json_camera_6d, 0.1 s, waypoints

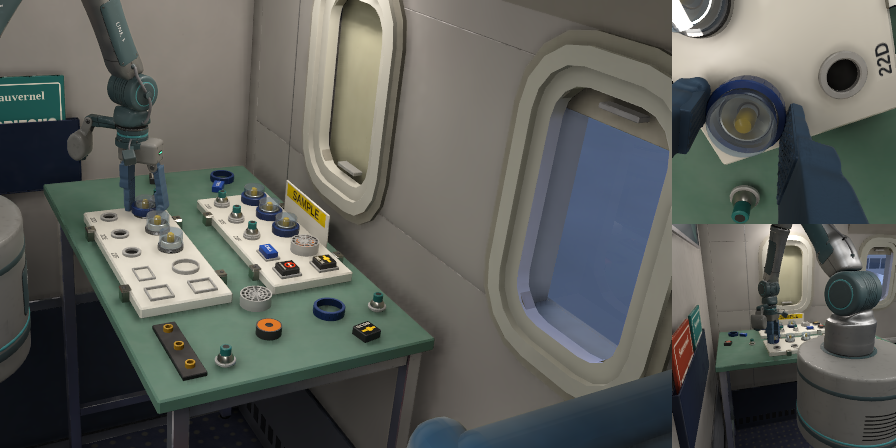R -432 -42 1733, -10 91 40, -98 -15 11, 56. Base. Camera 755, 9 -91 -41
{"arm": {"position": [-0.432, -0.042, 1.733], "rotation": [-0.162, 0.378, -0.912, -0.982, -0.154, 0.111], "gripper": 0.056}, "base": [0.000, 0.000, 0.000]}

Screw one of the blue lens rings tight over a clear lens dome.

{"arm": {"position": [-0.420, -0.048, 1.751], "rotation": [-0.805, 0.172, -0.568, -0.586, -0.381, 0.715], "gripper": 0.052}, "base": [0.000, 0.000, -0.001]}
